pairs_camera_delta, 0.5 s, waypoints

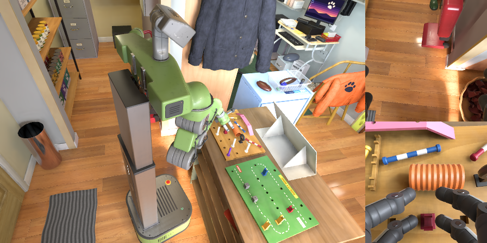R 312 31 1440, 50 51 70, 26 69 -68, 21, tips 18 -19 146, 18 19 146, -18 18 146, -18 -18 147. L -335 -456 1541, -21 28 94, 95 -18 27, 126, tips 18 74 147, 18 -74 147, -18 -74 147, -18 74 147. Base. Camera 1093, 6 -71 -70

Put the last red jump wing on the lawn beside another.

R: position x=-2 y=+22 z=+19 rotation rx=+0.6 ry=+0.3 rz=-0.2 grip=+1 thumb thumb_x=+0 thumb_y=+0 thumb_z=+0 index index_x=+0 index_y=+0 index_z=+0 middle middle_x=+0 middle_y=+0 middle_z=+0 ring ring_x=+0 ring_y=+0 ring_z=+0 | L: position x=+0 y=+0 z=+0 | base forward=+0 left=+0 turn_left=+0.0
